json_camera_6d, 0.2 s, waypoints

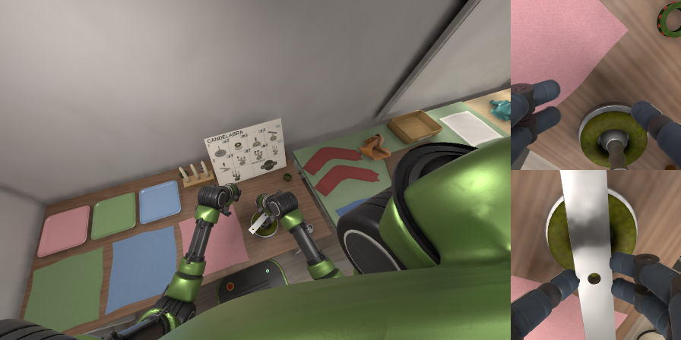R 48 203 840, 3 55 83, 75 54 -38, 22, tips 0 -21 144, 12 18 147, -12 18 146. L -105 159 845, 0 53 85, 54 -71 45, 55, tips 0 37 145, 12 -36 146, -12 -35 146. Base. Head -20 58. Camera 969, 0 -53 -85
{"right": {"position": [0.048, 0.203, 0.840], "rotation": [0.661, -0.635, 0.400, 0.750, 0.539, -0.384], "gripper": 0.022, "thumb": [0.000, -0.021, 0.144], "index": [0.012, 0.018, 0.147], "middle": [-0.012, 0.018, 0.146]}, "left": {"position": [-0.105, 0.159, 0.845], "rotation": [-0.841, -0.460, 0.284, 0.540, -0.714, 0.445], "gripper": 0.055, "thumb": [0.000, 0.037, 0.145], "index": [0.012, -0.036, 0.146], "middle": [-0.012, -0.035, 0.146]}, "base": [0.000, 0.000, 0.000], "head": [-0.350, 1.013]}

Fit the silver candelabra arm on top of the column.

{"right": {"position": [0.048, 0.205, 0.844], "rotation": [0.661, -0.635, 0.400, 0.750, 0.539, -0.384], "gripper": 0.007, "thumb": [0.000, -0.004, 0.138], "index": [0.012, 0.002, 0.141], "middle": [-0.012, 0.004, 0.141]}, "left": {"position": [-0.105, 0.160, 0.845], "rotation": [-0.841, -0.460, 0.284, 0.540, -0.714, 0.445], "gripper": 0.056, "thumb": [0.000, 0.037, 0.145], "index": [0.012, -0.036, 0.146], "middle": [-0.012, -0.035, 0.146]}, "base": [0.000, 0.000, 0.000], "head": [-0.352, 1.013]}
